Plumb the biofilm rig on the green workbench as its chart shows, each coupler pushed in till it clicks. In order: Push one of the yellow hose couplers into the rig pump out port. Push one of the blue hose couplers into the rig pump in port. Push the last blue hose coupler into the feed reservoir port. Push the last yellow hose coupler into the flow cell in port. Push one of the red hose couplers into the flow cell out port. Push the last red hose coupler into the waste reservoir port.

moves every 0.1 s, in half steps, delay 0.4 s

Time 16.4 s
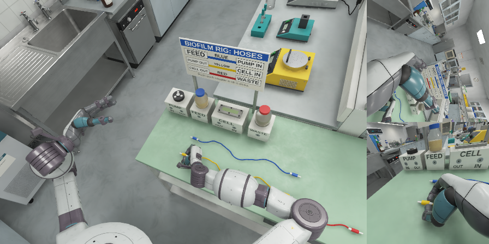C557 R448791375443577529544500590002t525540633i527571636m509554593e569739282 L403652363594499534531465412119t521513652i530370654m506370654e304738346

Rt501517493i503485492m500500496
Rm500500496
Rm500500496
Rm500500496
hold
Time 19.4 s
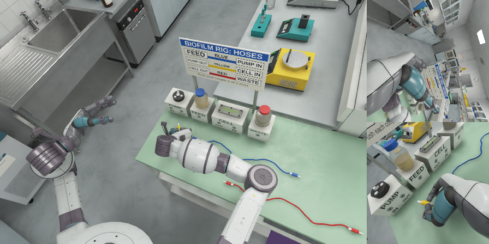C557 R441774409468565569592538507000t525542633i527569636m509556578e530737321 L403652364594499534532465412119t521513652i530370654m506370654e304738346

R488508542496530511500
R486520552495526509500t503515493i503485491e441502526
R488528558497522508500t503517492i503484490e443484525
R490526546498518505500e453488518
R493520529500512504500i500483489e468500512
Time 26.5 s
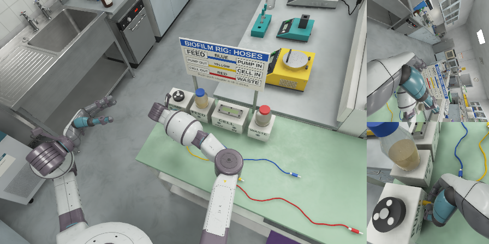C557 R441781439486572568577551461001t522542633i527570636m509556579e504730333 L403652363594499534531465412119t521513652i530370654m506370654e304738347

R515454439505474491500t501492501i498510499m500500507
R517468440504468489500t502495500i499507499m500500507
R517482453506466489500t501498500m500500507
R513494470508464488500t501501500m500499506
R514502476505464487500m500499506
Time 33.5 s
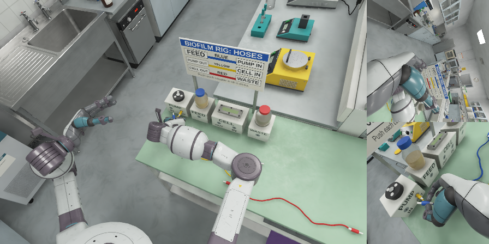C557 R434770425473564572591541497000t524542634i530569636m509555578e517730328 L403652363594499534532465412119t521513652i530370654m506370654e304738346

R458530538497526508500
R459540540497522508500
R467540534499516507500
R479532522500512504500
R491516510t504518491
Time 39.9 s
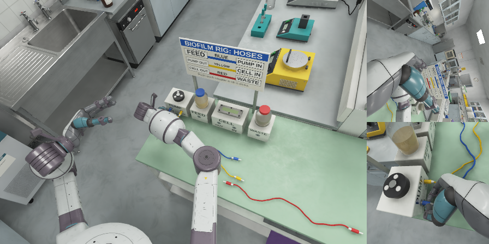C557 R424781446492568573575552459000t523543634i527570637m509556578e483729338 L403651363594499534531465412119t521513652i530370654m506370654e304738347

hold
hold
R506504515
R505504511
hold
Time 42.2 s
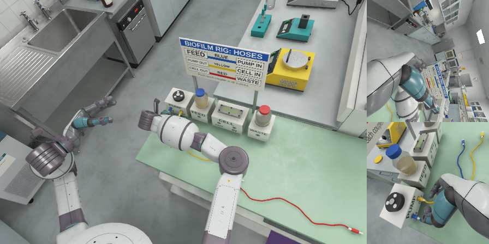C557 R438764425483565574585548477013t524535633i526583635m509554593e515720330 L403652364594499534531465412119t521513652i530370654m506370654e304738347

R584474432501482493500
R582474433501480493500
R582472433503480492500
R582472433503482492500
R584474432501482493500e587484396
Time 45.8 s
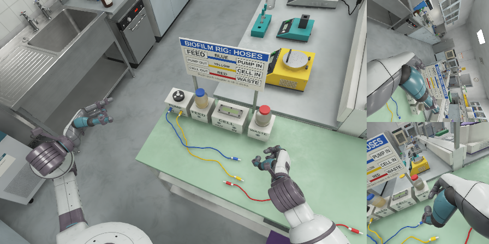C557 R537730343449566555580514558012t524535633i526581635m509554593e585720193 L403652363594499534531465412086t521514652i522371653m508445599e304738346

hold
L505502502
L515506504501502502500
L527510508501504506500
L542516512501506508500e512494508
L557520514501508508500e513496510
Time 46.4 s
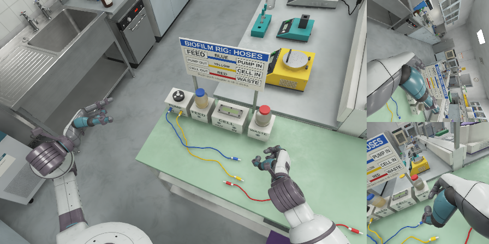C557 R537730343449566555580514558012t524535633i526581635m509554593e585720193 L403652364594499534531465412085t521514652i522371653m509445593e304738347

L566526517502510510500e520494511
L577534516502512514500e524494514
L589544518503514516500e529496516
L599552515503514516500e531494517
L607562514504516518500e536492517
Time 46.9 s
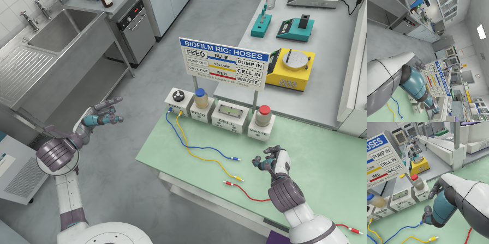C557 R537730343449566555580514558012t524535633i526581635m509554593e585720193 L414656366596505529529467410085t521514652i522371653m509445593e308737349

L612570512507518521500e536492517
L615582508507518521500e536492517
L614590504508518523500e538490516
L613598498509520525500e542490516
L609606493509520525500e540488515
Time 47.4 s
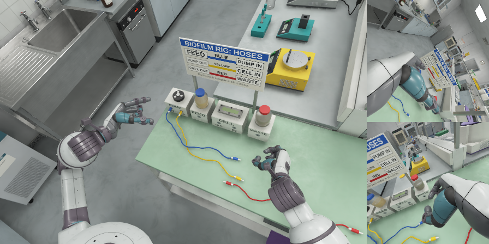C557 R537730343449566555580514558012t524535633i526581635m509554593e585720193 L440670370597520516521474406085t521514652i522371653m509445593e317735354

L604614489509520525500e540488515
L595618487509520525500e539488513
L586620486509520525500e538488512
L576622484511518524500e533488511
L564620482511518524500e537488510
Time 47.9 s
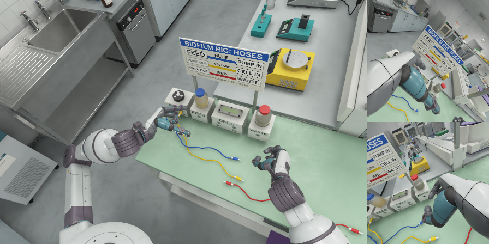C557 R537730343449566555580514558012t524535633i526581635m509554593e585720193 L470697370591541502509485402085t521514652i522371653m509445593e328732358

L553616481510518522500e530490509
L542608481509518520500e525490507
L532602484508516518500e522490506
L524590485507514516500e524490505
L519578487506512515500e519492505
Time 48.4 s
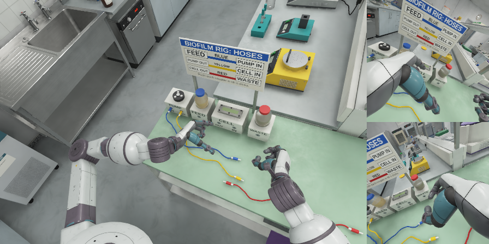C557 R537730343449566555580514558012t524535633i526581635m509554593e585720193 L491730366579560491494494400085t521514652i522371653m509445593e338729361

L514562492506510513500e517492503
L508548492504506509500e514492502
L504534494502504505500e505496502
L501518497
L500506500501502502500
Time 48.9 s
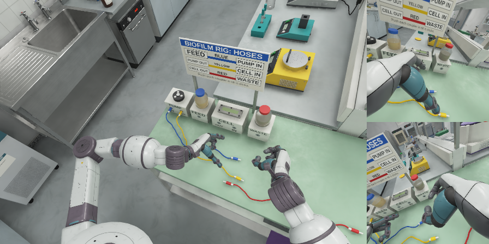C557 R538730343449566555580514558012t524535633i526581635m509554593e585720193 L498755362568572486481499402085t521514652i522371653m509445593e344727363

hold
hold
hold
hold
hold
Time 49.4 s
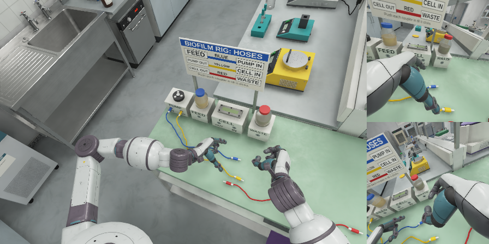C557 R537730343449566555580514558012t524535633i526581635m509554593e585720193 L499761361564575486478500403085t521514652i522371653m509445593e345727363

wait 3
L500512500t500498500i500509502
L500526500t500495501i500512502
L500538500t500492501i500514501
L500544500t500491501i500512500
L499548498t500490500i500511500
L499552498t500489500i500510499e503526497
L499548498t500489500i500511493e503524497
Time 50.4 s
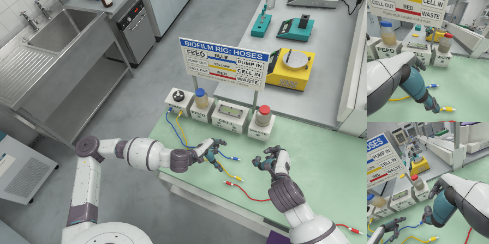C557 R537730343449566555580514558012t524535633i526581635m509554593e585720193 L499765361564575485478500403077t522510652i522380655m509445593e345730363

L502542499498498501500t500489500i501511487
L500534500t500490497i502510484
L499528498500500500500t501489490i503509488
L499516498t502489483i502509493
Lt502491483i502509497
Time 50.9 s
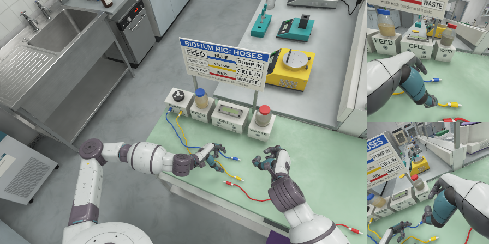C557 R537730343449566555580514558012t524535633i526581635m509554593e585720193 L499778361564576485478500402051t522494653i522400650m509445593e345737362

L500500500t501492489i501506499
Lt500491495i500505500
Lt500490499
Li500502500
Lt500497500
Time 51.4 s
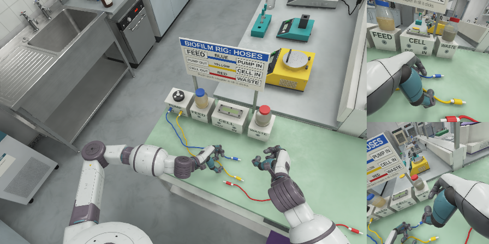C557 R537730343449566555580514558012t524535633i526581635m509554593e585720193 L499782361564576485478500402027t524477636i526415635m509445593e345740362

Lt500499500
Lt500498500
Lt500500499i500503499
Lt500501500i500501500
Lt500500499
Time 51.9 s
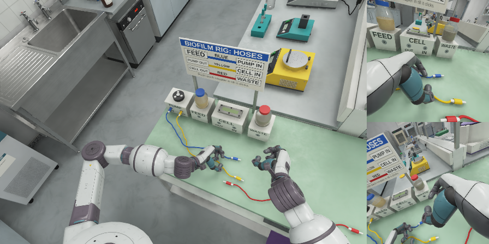C557 R537730343449566555580514558012t524535633i526581635m509554593e585720193 L499783361564576485478500402015t524467633i526418635m509446593e345740361

Lt500496499i500503499m500500498
Lt500498500i500499500m499500500
hold
L514502507500502500500m500500501
L532504514500506500500
L548508520500510500500
L554510522500512500500
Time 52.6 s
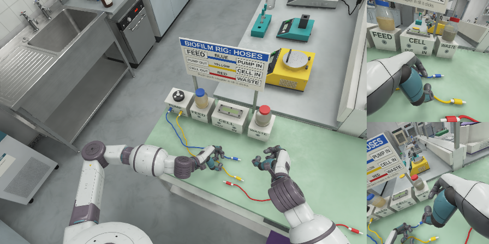C557 R537730343449566555580514558012t524535633i526581635m509554593e585720193 L499783361564576486478500402011t524464633i526420634m508446592e345740362

L552512523500510500500
L544516520502508499500
L527524512502506499500e522506501
L509532505e508514499
L501528502e501518497
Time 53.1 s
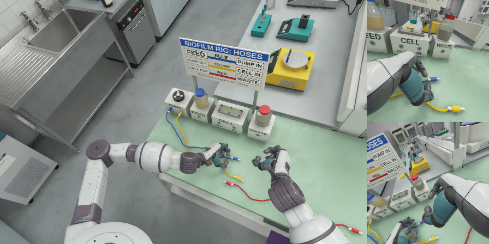C557 R538730343449566555580514558012t524535633i526581635m509554593e585720193 L510785365562576480471499404012t524465633i526419635m509446593e354740363

L500518500e501514497
L500510500
hold
hold
Lt499498501i500502501
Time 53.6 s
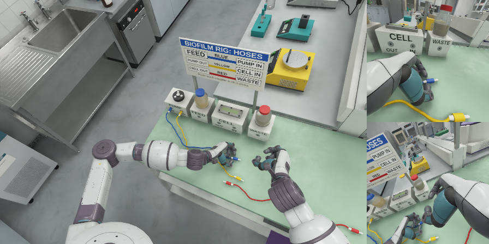C557 R537730343449566555580514558012t524535633i526581635m509554593e585720193 L514791367562576479467500406012t524465633i526419635m509446593e357742363

Lt499495501i500504501
hold
Li500505500
Li501505500
Li501505500
Lt499498500i501505500
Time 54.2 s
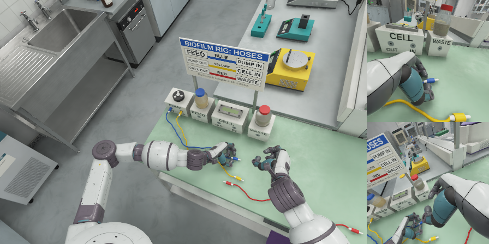C557 R537730343449566555580514558012t524535633i526581635m509554593e585720193 L514791367562576479467500405009t525462633i526421635m509446593e357742363

Lt498497500i500505500
Li500502500
L499502503500498500500t499497498i501504497m500500499
L494490507497494499500t500490495i502509494m500500496
L487472515495488498500t501485492i503515491
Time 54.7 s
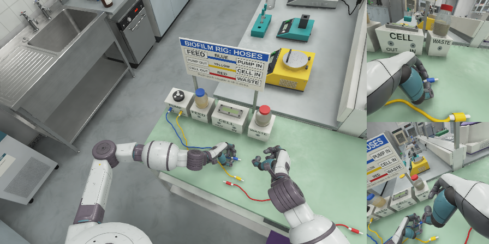C557 R537730343449566555580514558012t524535633i526581635m509554593e585720193 L514791367562576479467500405003t526459633i527427636m509446593e357742363

L476448524493482499500t501489495i502511495m500500496
L464440531492478497500t501492497i501508497m500500496
L460450538491474495500m500500496
L462468537489470496500t502490496i501509496m500500496e478488499
L468480532488466497500t502488495i502510495m500500496
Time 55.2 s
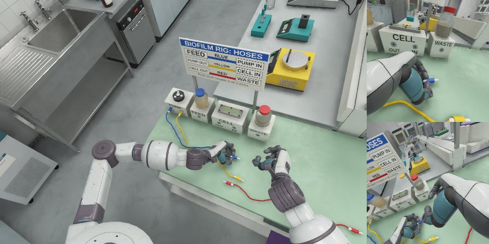C557 R538730343449566555580514558012t524535633i526581635m509554593e585720193 L512787370564575481474498404000t524458632i528430634m509445589e355741363

L471486528488466497500t502487494i502512494m500500496
L467494530486464498500t502485493i502513493m500500496
L462496537485464496500t502485492i502514492
L459496540487464495500t503483492i503516492m500499498
L457498541488464497500
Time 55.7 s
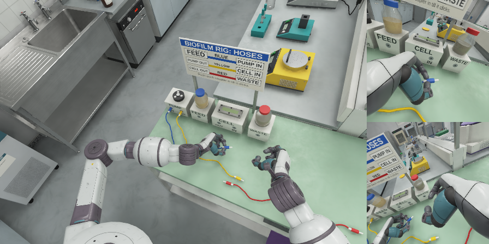C557 R537730343449566555580514558012t524535633i526581635m509554593e585720193 L503776379571570492500488401000t525458633i528430635m509445583e349739362

L457496541488464497500
L459496540488466497500e493498499
L459496540488466497500e496496500
L458496543488464497500e496498500
L459498540485464496500
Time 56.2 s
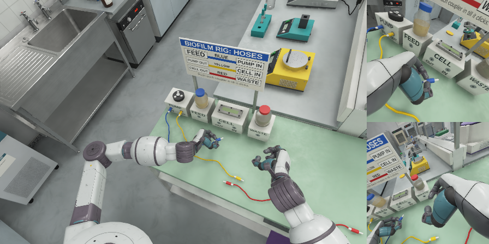C557 R537730343449566555580514558012t524535633i526581635m509554593e585720193 L492775390574567507531475408000t525458633i527431636m509444579e346742361

L462498539485464496500
L468500532488464497500
L471502528488466497500
L470506531488468497500
L466512537488470499500
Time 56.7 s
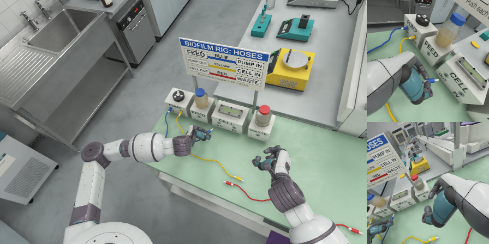C557 R537730343449566555580514558012t524535633i526581635m509554593e585720193 L480774401573565522557462427000t525458633i527431636m509444579e344742361

L460524544490474498500
L461528546493480499500t503485493i503512493m500500499
L469528538496484500500t502487494i502510494
L482522523497488499500t502489495i501509495
L491514509t502492496i500507496
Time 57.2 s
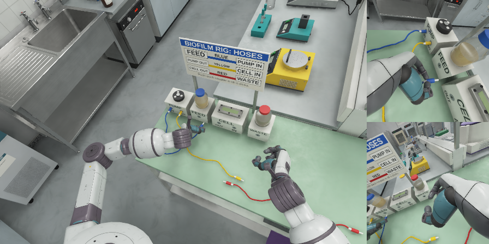C557 R538730343449566555580514558012t524535633i526581635m509554593e585720193 L471775411566566536574452452000t525458633i527431636m509444579e345744361

hold
L500498500500500500500
hold
hold
L503500503
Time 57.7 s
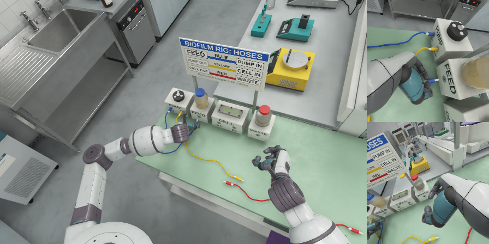C557 R538730343449566555580514558012t524535633i526581635m509554593e585720193 L465781418563567540578450462000t525458633i527430636m509444578e344747360

L505498507
L506498508
L505498507
L505498507
L505498507
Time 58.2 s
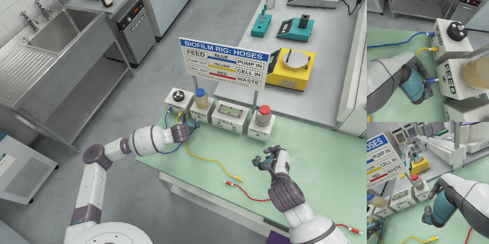C557 R537730343449566555580514558012t524535633i526581635m509554593e585720193 L465781418563567540577450462000t525458633i528430636m509444578e345746360

L505498507
L503500507
L504500509
L504500509498500501500
L503498507496500502500
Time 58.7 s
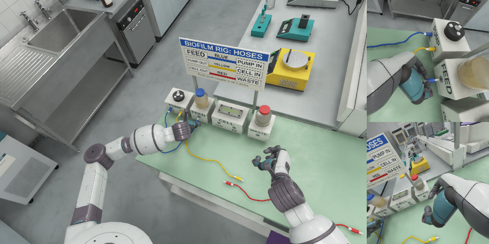C557 R537730343449566555580514558012t524535633i526581635m509554593e585720193 L466780420563567540577450462000t525458633i528430636m509444578e346746361

L503498507496502502500
L504498509496502502500
L504498509496500502500
L504498509t501491496
L507500510t502489495i502509495
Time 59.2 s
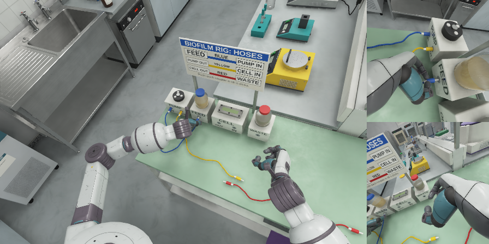C557 R537730343449566555580514558012t524535633i526581635m509554593e585720193 L467780422563568539578450462000t525458633i528430636m509444578e348745361

L506502508t502488494i502511494
L505502507t502486493i502513493
Lt503485493i502515492
L500500500t503483492i502516491
hold
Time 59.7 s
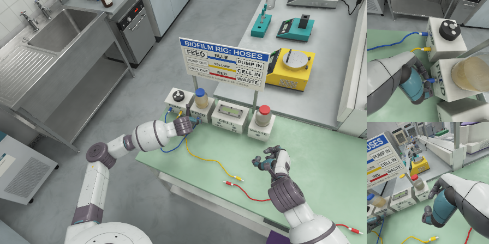C557 R537730343449566555580514558012t524535633i526581635m509554593e585720193 L468780424562569537578450463000t525457633i528430636m509444578e350745361

Li502517490
Lt503483491i495517488
L504502500
Lt505483491i503516490
hold
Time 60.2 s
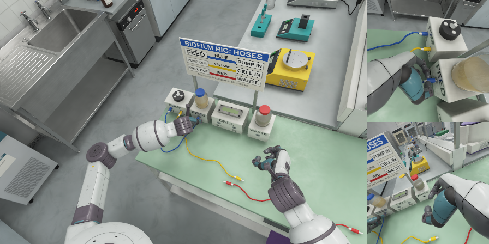C557 R537730343449566555580514558012t524535633i526581635m509554593e585720193 L468780424562569537578450463000t525457634i537431636m509444578e349745361

L503502503
L505502507
L507502510
L507504512
L508504514
L509502516
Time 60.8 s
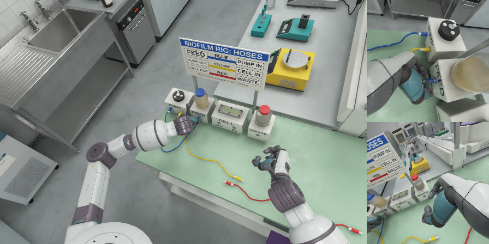C557 R537730343449566555580514558012t524535633i526581635m509554593e585720193 L468780424562569537578450463000t524457633i527430636m509444578e350745361

L509502516
L507502516
L507502516
L507504516
hold
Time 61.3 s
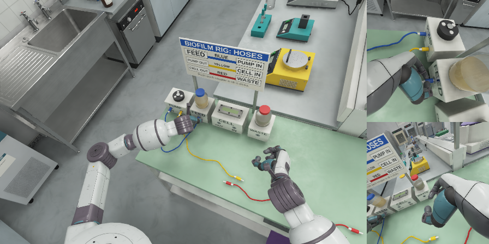C557 R537730343449566555580514558012t524535633i526581635m509554593e585720193 L469780426562569537578450463000t524457632i527429636m509444578e351744362

L506502513t502484493i504517490
L505502511
L503502507
L502504505
hold
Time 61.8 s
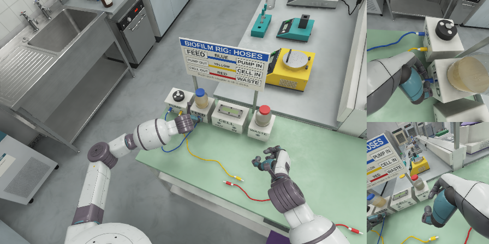C557 R537729342449566555580514558012t524535633i526581635m509554593e585720193 L470780427562569537578450463000t524457632i527429636m509444578e352744362

hold
L501504502t502489495i503512493
L499504498t501497499i501504498
Lt500501500i500499500
L499500498
L491490495t499501500i499499500
L481478491501502502500t499501500i499499500
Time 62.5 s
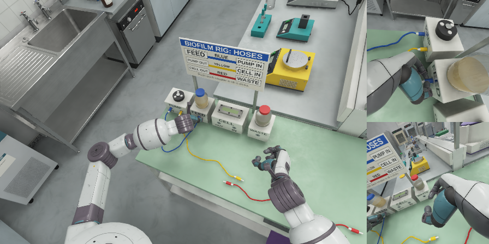C557 R537730343449566555580514558012t524535633i526581635m509554593e585720193 L469780427562569537578449463000t524457633i527429637m509444578e351744362

L465460485503510501500t499504500i499496500
L456450476507520501500t500507500i499491499m500501506
L461452461510526502500t500508501i499491499m500502509
L479460448510530502500t501505500m500502509
L504478444512534501500t501501500m500500508
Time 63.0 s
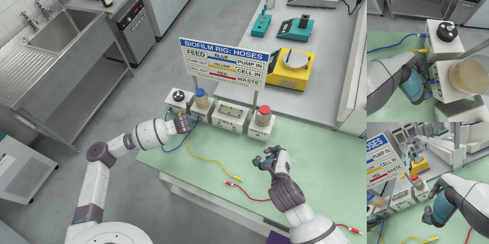C557 R538730343449566555580514558012t524535633i526581635m509554593e585720193 L467777425562569537578450461002t524458633i527428637m509444578e346742361

L522494446512536501500m500499506
L531504442512538501500t500499500i500500499
L536504438512538501500
L539506435512536501500m500500501
L539506435512536501500
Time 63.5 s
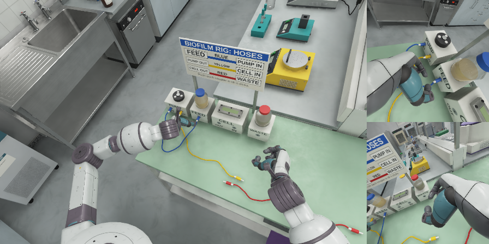C557 R537730343449566555580514558012t524535633i526581635m509554593e585720193 L462767412569567526565457438013t524466633i526418636m509446589e332739359

L539504435513536501500
L539504435513536501500
L539506435512538503500
L539506435512538503500e505496502
L541504434512536501500e503498503
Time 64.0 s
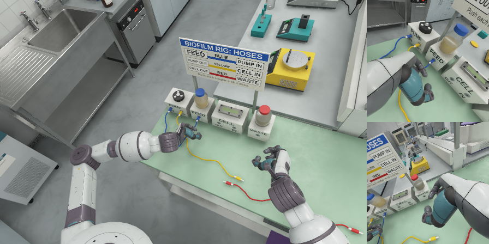C557 R537730343449566555580514558012t524535633i526581635m509554593e585720193 L472768395574567509541467415013t524465633i526418635m509446593e331741358

L539504435512536501500e508500503
L539504439513536501500e508500503
L535504445513536501500
L532508449512536501500
L533512446512536501500
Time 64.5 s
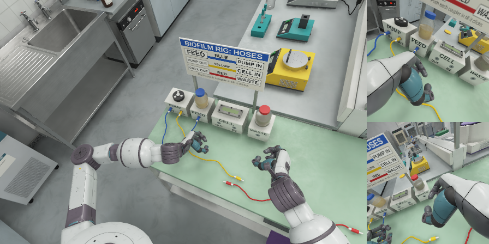C557 R537730343449566555580514558012t524535633i526581635m509554593e585720193 L483770376572569493510480403013t524465633i526418635m509446593e333741359

L541522434511532500500
L548534422509528500500
L547542424509528500500
L542542431509528500500e539514505
L533536446507522501500
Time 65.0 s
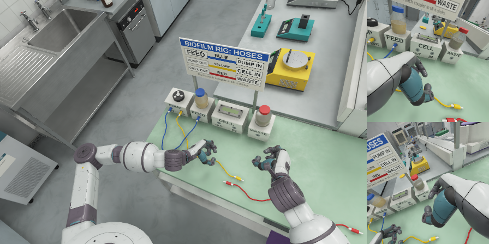C557 R537730343449566555580514558012t524535633i526581635m509554593e585720193 L493772360566572479478492403013t524465633i526418635m509446593e338742360

L524526461505516502500
L512516477503510501500
hold
hold
hold
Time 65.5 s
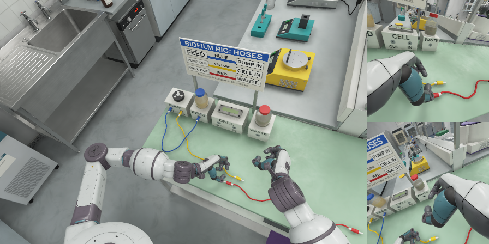C557 R538730343449566555580514558012t524535633i526581635m509554593e585720193 L504782342559575470456499410013t524465633i526418635m509446593e348746361

L517500503
L536502506500502500500
L546504506
L545504508502502499500
L533510505
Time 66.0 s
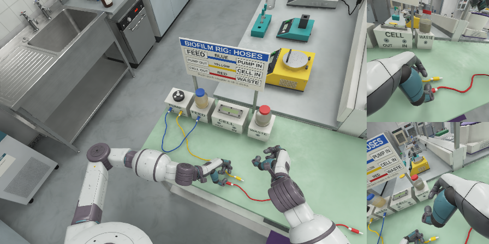C557 R537730343449566555580514558012t524535633i526581635m509554593e585720193 L505784340558576469453500412013t524465633i526418635m509446593e350746361

L519518503
L509520500500500500500
L503516501
L502510504
L503504507
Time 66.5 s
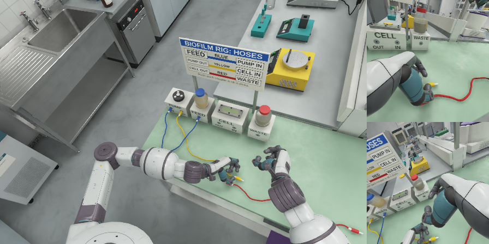C557 R538730343449566555580514558012t524535633i526581635m509554593e585720193 L515786342557576469452500412013t524465633i526418635m509446593e359748362

L507504510
L508504514
L507502512
L507502510t499500500
hold
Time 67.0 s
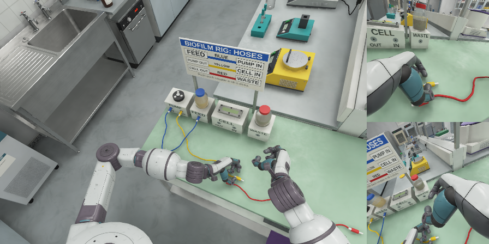C557 R537730343449566555580514558012t524535633i526581635m509554593e585720193 L516788343557576468452500412013t525465633i526418635m509446593e359749361

hold
hold
hold
hold
L499504498
